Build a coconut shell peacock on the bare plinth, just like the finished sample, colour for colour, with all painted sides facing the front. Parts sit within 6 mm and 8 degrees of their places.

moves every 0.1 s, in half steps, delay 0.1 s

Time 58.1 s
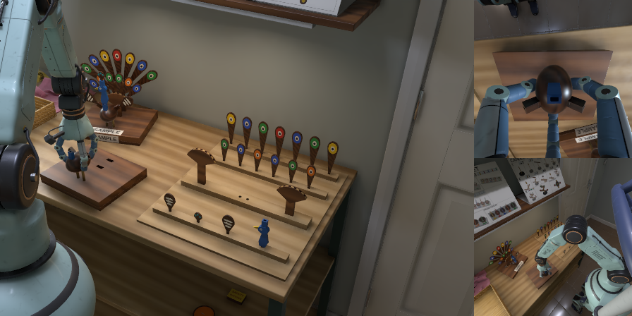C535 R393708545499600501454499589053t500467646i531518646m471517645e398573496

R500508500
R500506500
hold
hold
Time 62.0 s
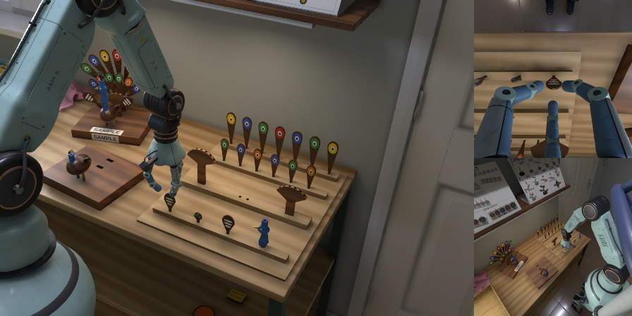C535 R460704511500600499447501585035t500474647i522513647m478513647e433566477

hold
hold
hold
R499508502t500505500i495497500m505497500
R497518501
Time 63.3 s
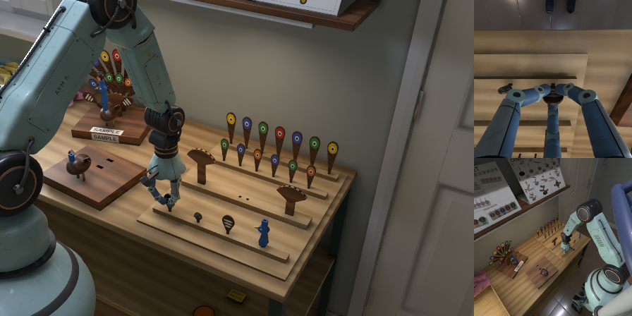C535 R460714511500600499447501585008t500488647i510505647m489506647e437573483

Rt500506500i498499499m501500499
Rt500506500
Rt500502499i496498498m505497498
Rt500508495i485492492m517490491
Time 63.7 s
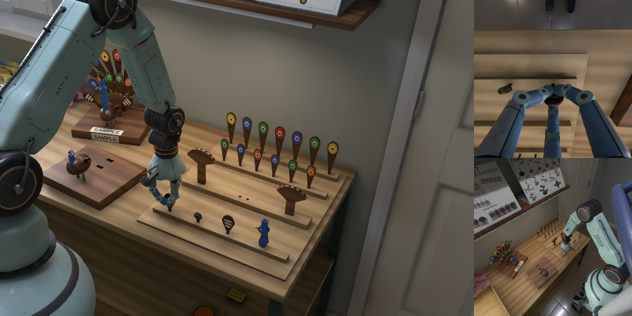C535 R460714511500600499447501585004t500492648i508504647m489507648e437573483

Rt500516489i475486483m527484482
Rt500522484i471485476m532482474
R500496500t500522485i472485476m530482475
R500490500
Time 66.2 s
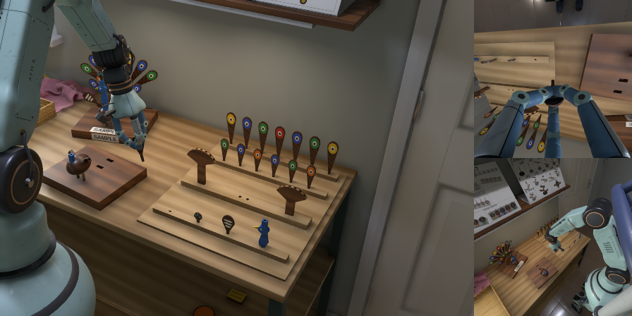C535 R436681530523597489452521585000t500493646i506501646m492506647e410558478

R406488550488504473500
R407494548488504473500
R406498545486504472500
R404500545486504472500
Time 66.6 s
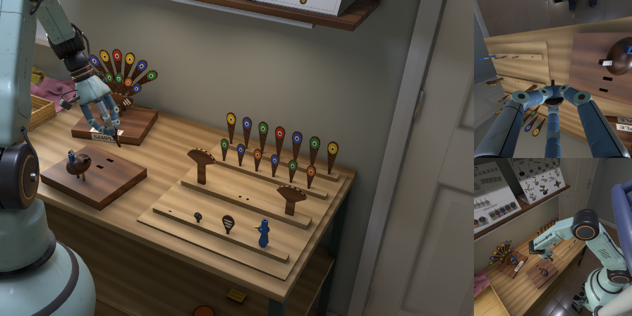C535 R414677542544587478463540583000t500493646i506501646m492506647e392569492

R404504545488504473500
R406508543488504473500
R405512541487504475500
R405518541488504477500
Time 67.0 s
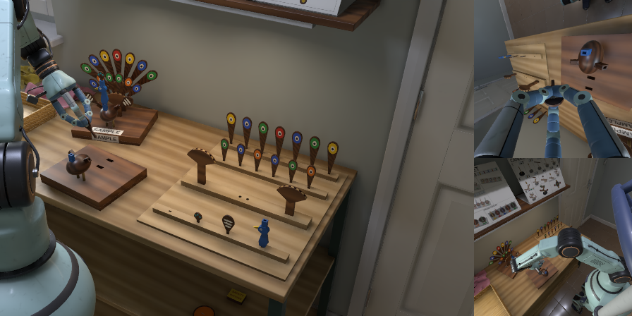C535 R396677550558575469474553580000t500493646i506501646m492506647e380581501

R408524538490502478500
R419538529491502482500
R437550520493502489500
R465556505496500494500
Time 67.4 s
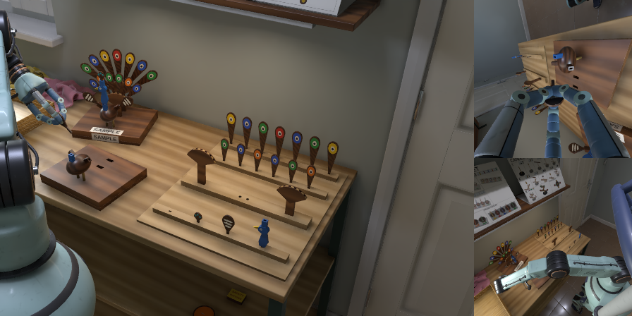C535 R376682557568563462485563577000t500493646i506501646m492506647e364606509

R489554494499500497500
R503540490501500498500
R509522492
R508508496
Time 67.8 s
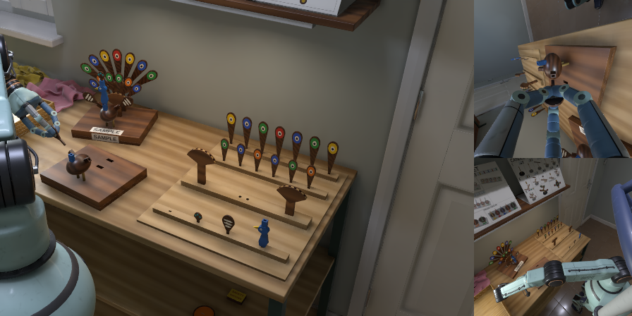C535 R371692557570559461488564576000t500493646i506501646m492506647e360617511

R504504499
hold
hold
hold
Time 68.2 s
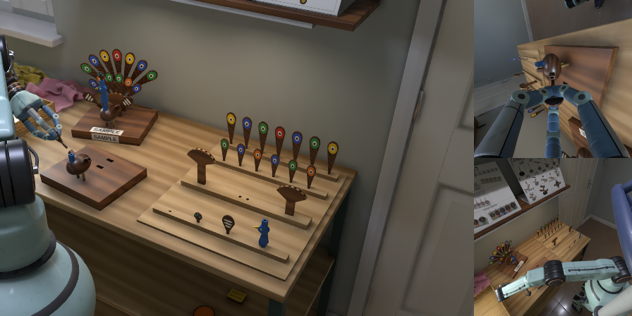C535 R372693557570559461487564576000t500493646i506501646m492506647e361617511

R501500496
R502502492500498500500
R505504491502496501500
R506506494
R505504497
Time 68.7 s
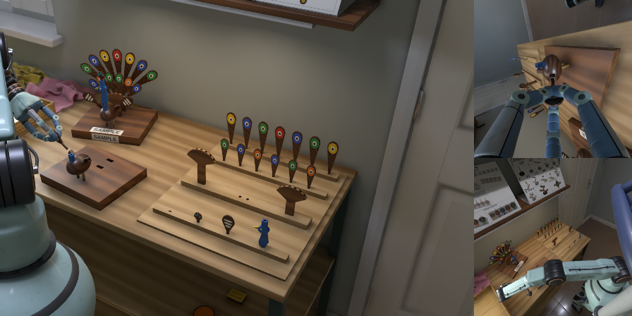C535 R373694555571560463486564576000t500493646i506501646m492506647e361614511

R504504499
R503504497
R503504497
R505502497
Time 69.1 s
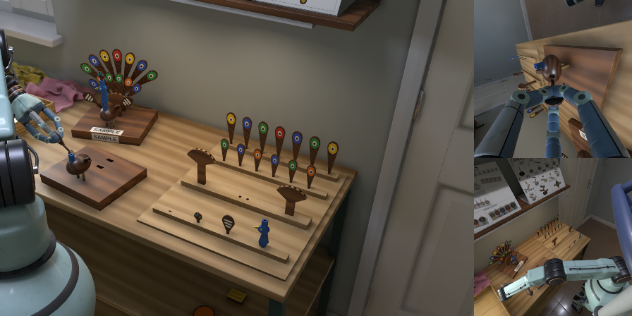C535 R374695555571560463486564576000t500493646i506501646m492506647e361614511

R507504498
R508506496
R500500500m529482476
hold
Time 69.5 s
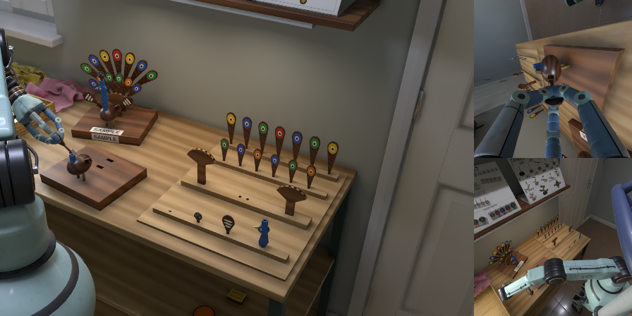C535 R374695555571560463486563576000t500493646i506501646m492506647e362613511

hold
hold
hold
hold
R497498501
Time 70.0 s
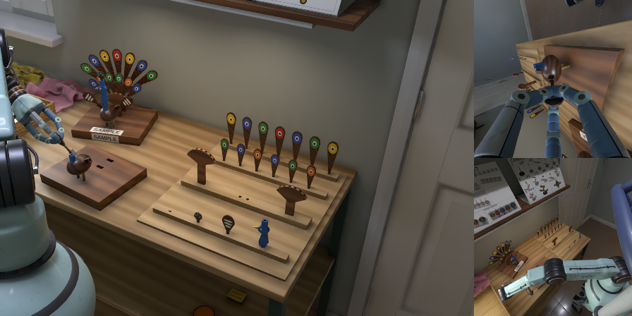C535 R374695555571560463486564576000t500493646i506501646m492506647e362613511

R495496503
R495496503
R496498501
R497498501
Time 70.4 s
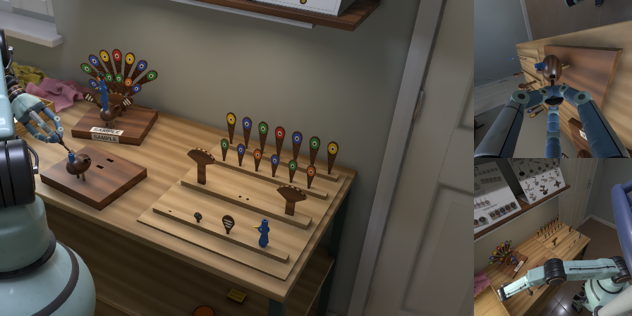C535 R374694555571560463486564576000t500493646i506501646m492506647e361614511

hold
hold
hold
R500500500502502501500
R501498503504504499500
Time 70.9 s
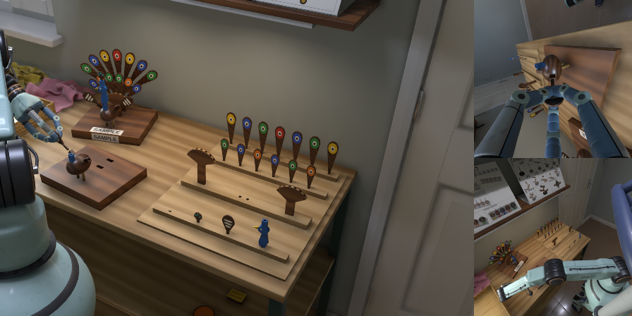C535 R373694555571560463486563576000t500493646i506501646m492506647e361614511

R501498504504504499500
R501500503
R503502499
R503502497
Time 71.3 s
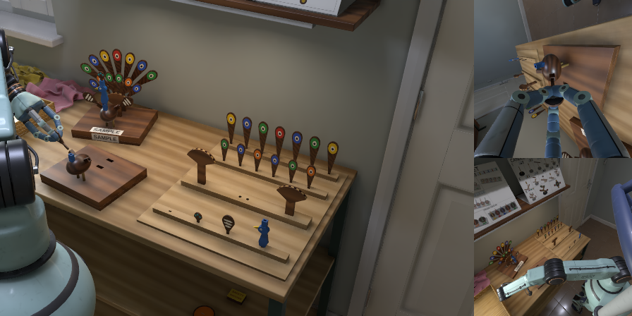C535 R373694556570561463488562578000t500493646i506501646m492506647e362614511

R503502497
R503502497
R505504497
R505506497
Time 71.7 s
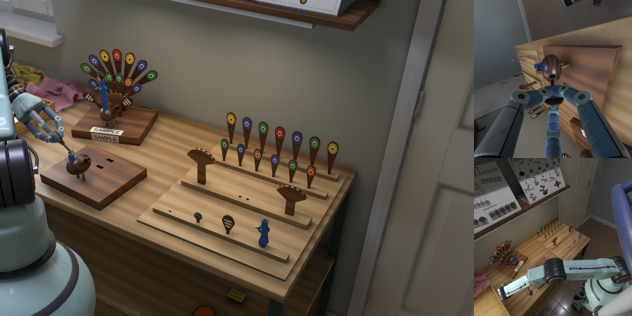C535 R374695555570561463488562578000t500493646i506501646m492506647e362613511

R506506496
R508504496
R508504496
R506506496
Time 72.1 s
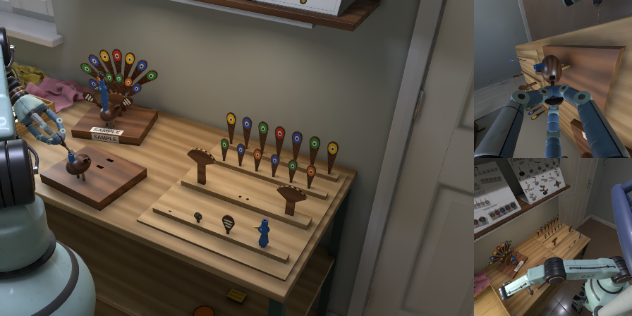C535 R375696554570561463488562578000t500493646i506501646m492506647e362612511

R506506496
R505504497
R503502499
hold
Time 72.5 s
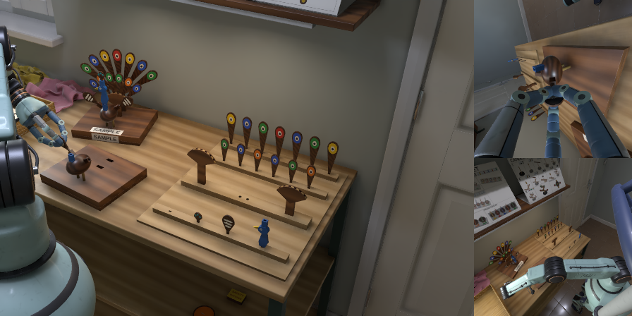C535 R377697554570561463488562578000t500493646i506501646m492506647e363612511

R500500500
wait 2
Rt500511494i484492490m516490490
Rt500501500i499500500m501500500
Rt500498500i502501500m498501500
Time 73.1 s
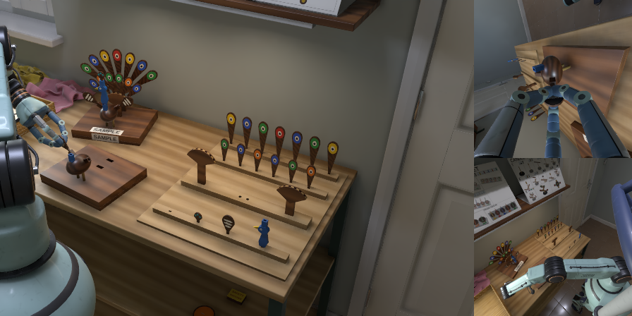C535 R377697554570561463488562578000t500493646i506501646m491506647e363612511

R498498499t500496499i503502499m497502499
R498496499t500490499i509506499m492504498
R498494499t500485500i514510500m485507498
R493482502t500487501m488506500
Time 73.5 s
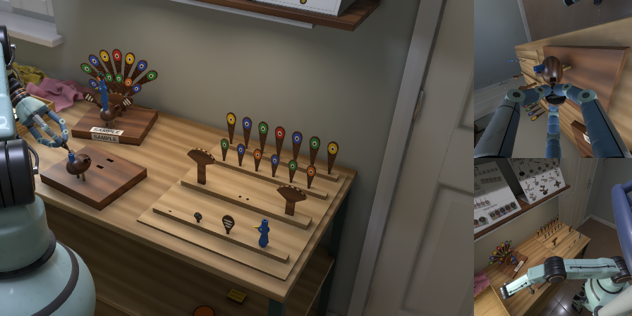C535 R377696553570561463488562578013t500485646i512505646m486509646e363611511

R490468505t500492501m493503501
R490462505
R494460504
R506452500t500499500i501501500m501500500
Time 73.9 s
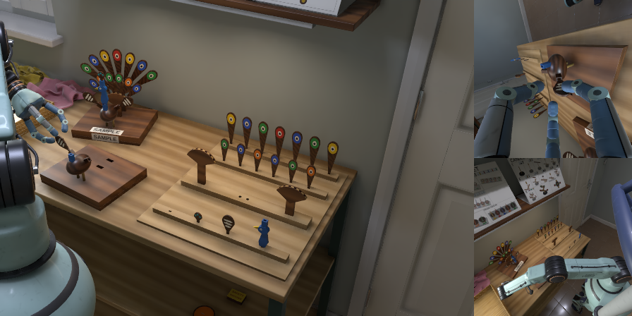C535 R375690554570561463488562578035t500475647i522512646m477513647e363609510

R521446492501500503500
R548446482503500505500
R573454469502500507500
R590466462503498509500
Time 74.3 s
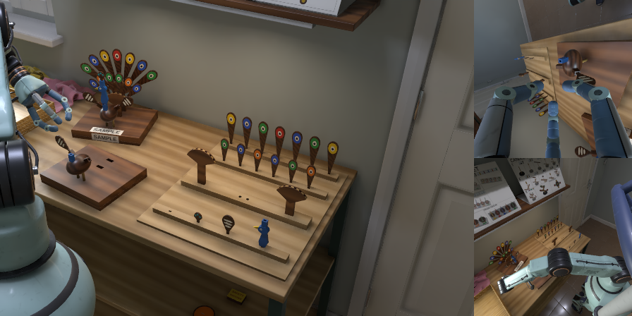C535 R384678551568564464485560579036t500474647i523513646m477514647e370592505

R596476457506498514500
R596484455507498517500
R596488455507498519500
R596494455508498521500
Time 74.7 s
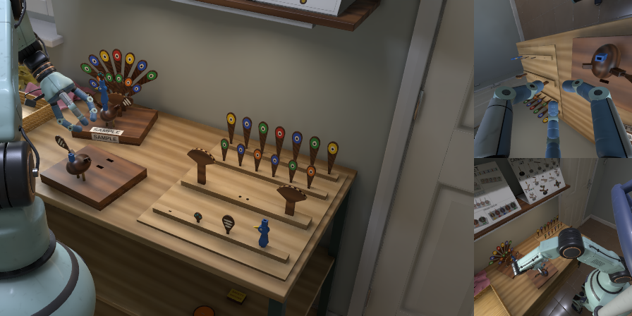C535 R405674541561573469477554581036t500474647i523513646m477514647e384574496

R601496455510496522500
R599498454510496522500
R596500455510498522500
R597502454510498522500
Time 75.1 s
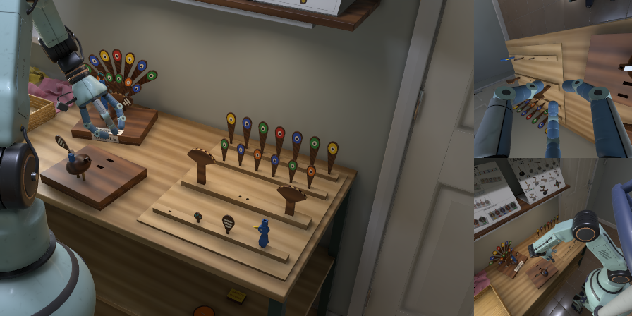C535 R424674533550583475468544583036t500474647i523513646m477514647e395564487

R599502454510496522500
R597504454508496521500
R595508453508496521500
R597512454510496522500
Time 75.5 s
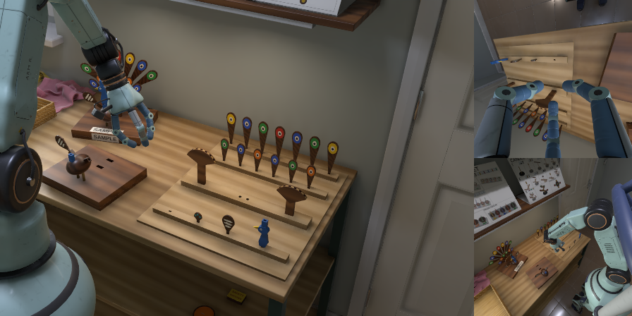C535 R445675523536592482459533585036t500474647i523513646m477514647e408557476

R595512453510496522500
R596516451510496522500
R594520448510496520500
R592526450508496520500
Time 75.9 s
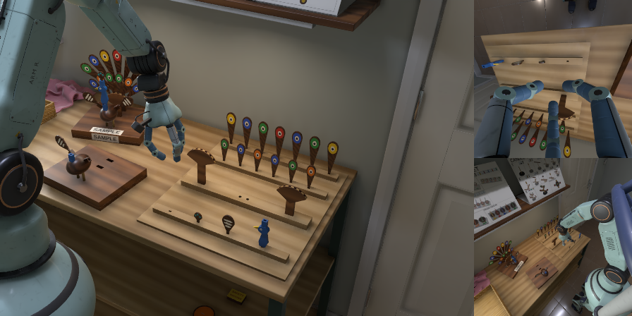C535 R468680511518598491451517586036t500474647i523513646m477514647e423556467

R590530449508496520500
R588536449507498517500
R582544447506498514500
R576552447505498512500
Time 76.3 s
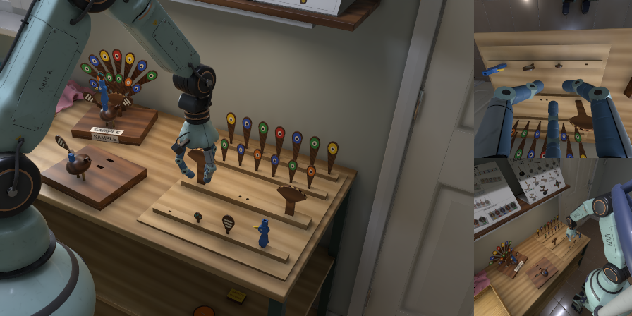C535 R485686501506600496448506585036t500474647i523513646m477514647e434560466

R569558449504498508500
R553558458503498505500
R534552473
R517540487
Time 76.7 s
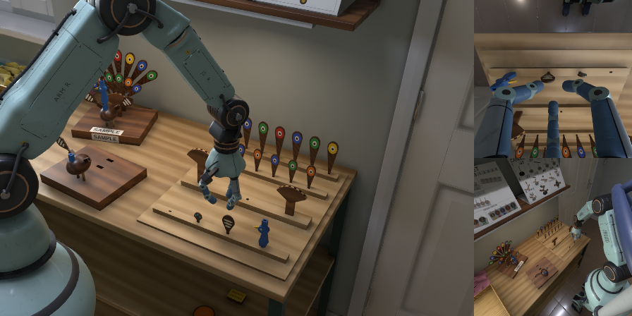C535 R499700491499600499447501585036t500474647i523513646m477514647e452570465

R506526496
R500512500
R498506499502500501500
hold
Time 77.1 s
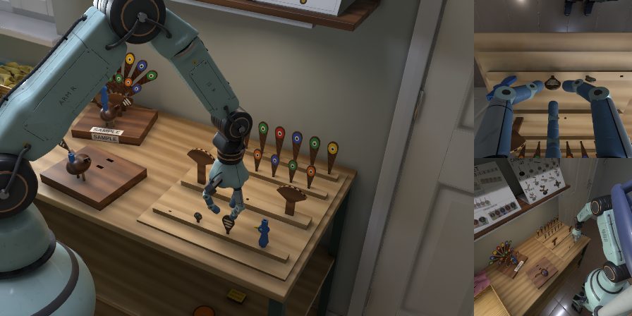C535 R499704490499600499447500585036t500474647i523513646m477514647e454573465

R500500500500500500500
hold
hold
R503508499t500506500i496498500m505497500
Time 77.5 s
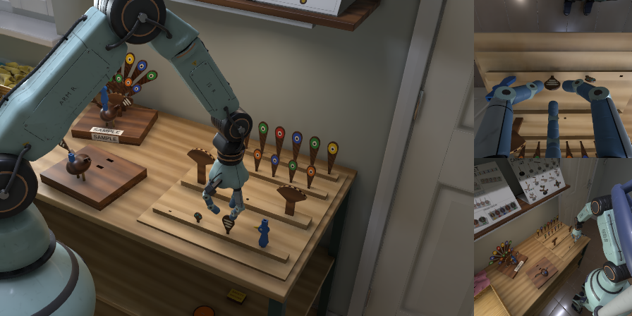C535 R499704490499600499447500585036t500474647i523513646m477514647e454573465

R503518499501500498500
R503528499t500506500m505497500
R500534500t500506499i496498500m505497499
R500534500t500506500i496498501m505497500
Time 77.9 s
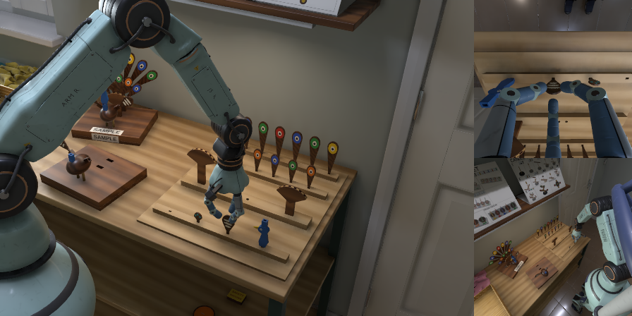C535 R500708490500600499447501585026t500480647i519511646m482511647e455575466

R500528500t500505500i496498500m505497500
R500518500t500504500i495497500m504497500
R500512500t500505500i495497500m505497500
Rt500505500i495497500m505497500
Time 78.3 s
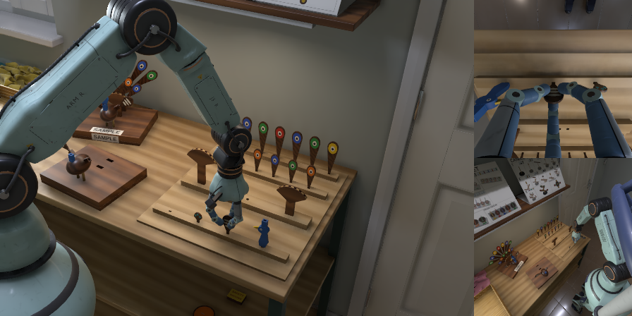C535 R500714490500600499447501585012t500487647i514508647m488507647e458579468

R500502500t500505500i495497500m505497500
Rt500505500i495497500m501499500
Rt500500499i494497500
Rt500499499i494497499
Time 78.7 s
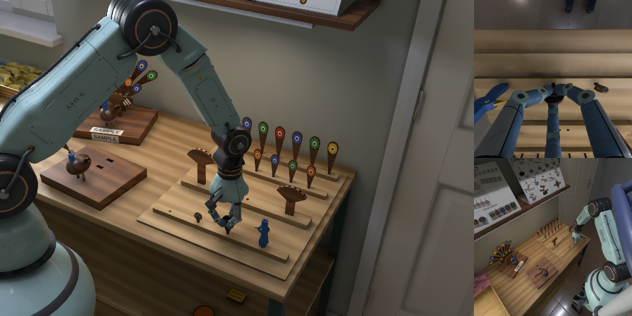C535 R500714490500600499447501585005t500491647i509505648m489507648e458579468

Rt500505497i494497496m509495495
Rt500515493i485492489m520489488
Rt500523487i476487479m529484478
R500496500t500523486i473485477m530482475
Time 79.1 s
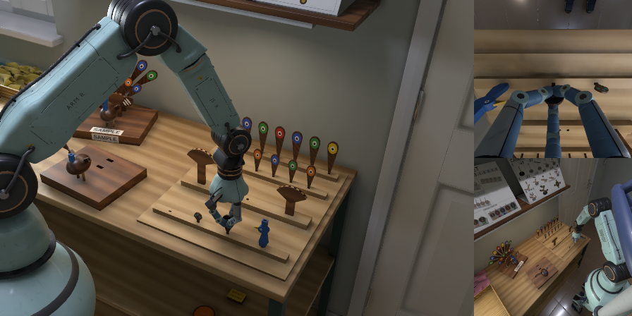C535 R500714490500600499447501585000t500494646i506503646m491506647e458579468

R500492500i474486478m529481476
R498482499
R499474497
R501466498
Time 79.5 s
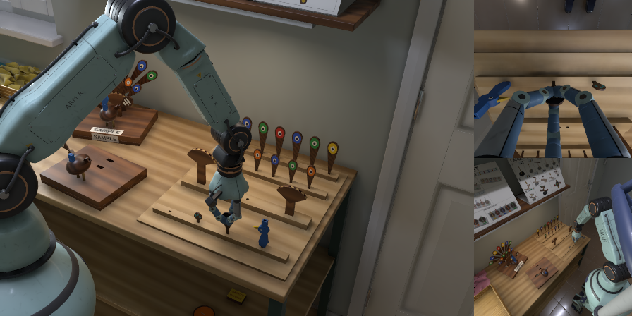C535 R500710490500600499447501585000t500494645i506503645m491507647e457576467

R500462500
R499466502
R499474502
hold
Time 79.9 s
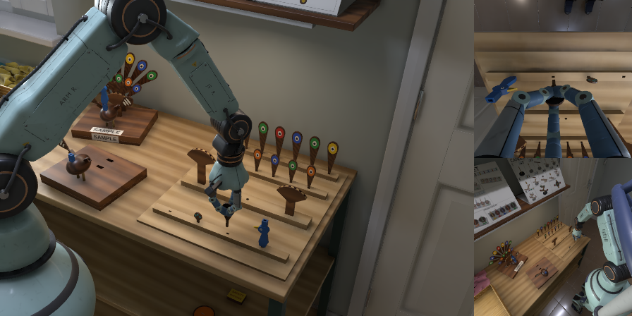C535 R500704490500600499447501585000t500494645i506503645m491507647e454573465

R502496501
hold
hold
R496484501
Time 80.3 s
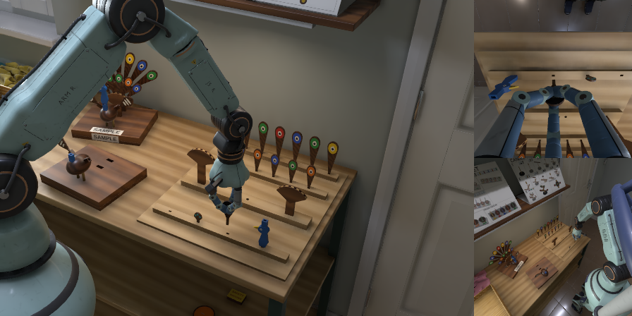C535 R500703490500600499447501585000t500494645i506503645m491507647e453572465

R488464505499500502500
R468450515503500505500
R445446526507502511500
R426454533511504518500
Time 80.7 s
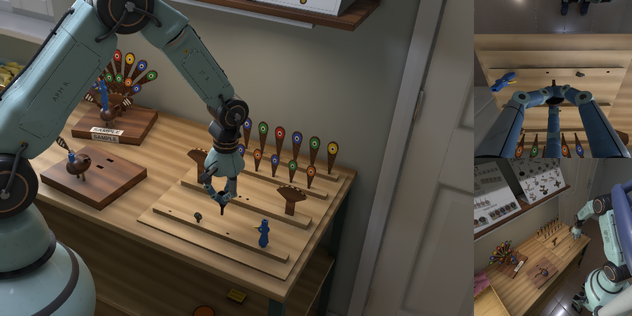C535 R495695492498600501447498585000t500494645i506503645m491507647e449568463

R414464538513504525500
R409476540518504529500
R409484540519506531500
R407488539521506534500
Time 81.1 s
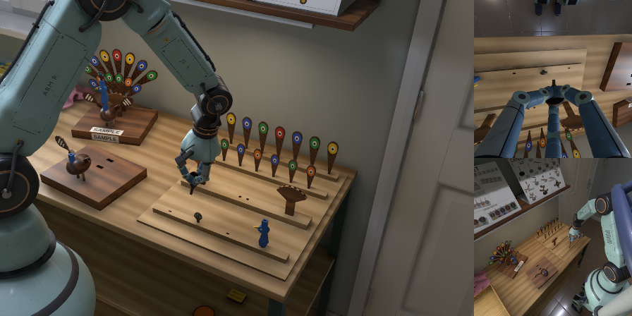C535 R473687502478596514453477585000t500494645i506503645m491507647e441561462

R409490540521506534500
R409494540521506534500
R409496540521504534500
R409500540521506534500
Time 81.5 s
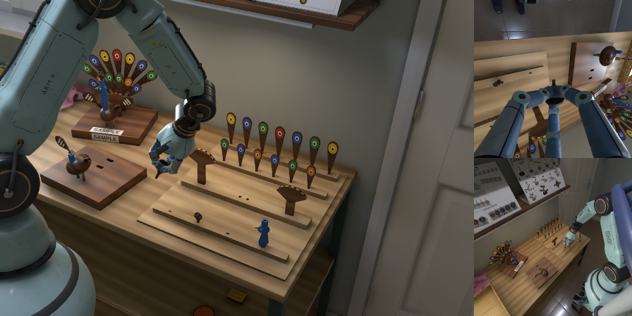C535 R453685511456585528464455582000t500494645i506503645m491507647e439561464

R409504542521506534500
R409508542521506534500
R409512542521506534500
R406520543518506529500
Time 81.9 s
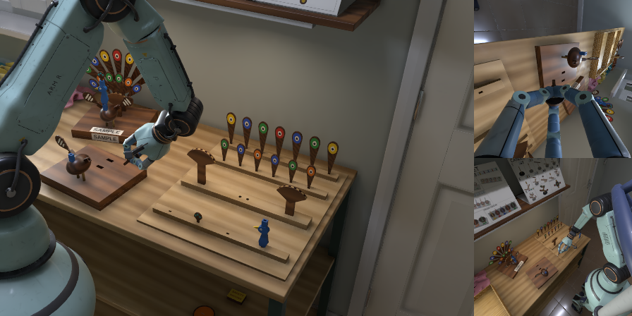C535 R435686519441570540479439576000t500494645i506503645m491507647e440564468

R410524545514504521500
R422528540510502516500
R438528530505502510500
R460522519
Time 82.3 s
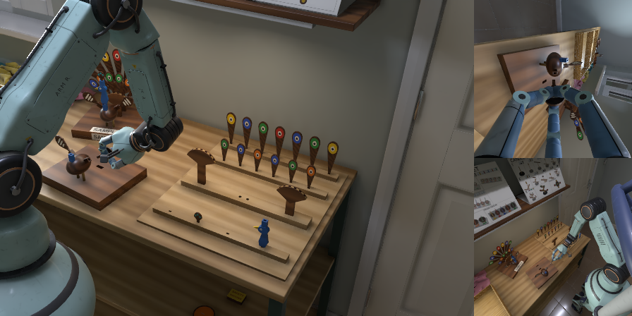C535 R415691529432557547490430571000t500494645i506503645m491507647e440573481

R479514512
R489508507502500501500
hold
R500502500
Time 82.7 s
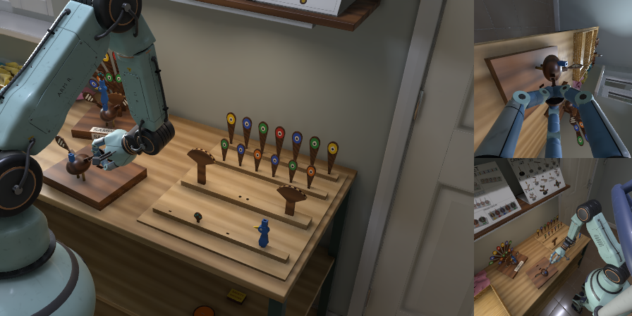C535 R412693531432556547491429570000t500494645i506503645m491507647e439575483

hold
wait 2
R499502502
R499506504499500497500
R497508503
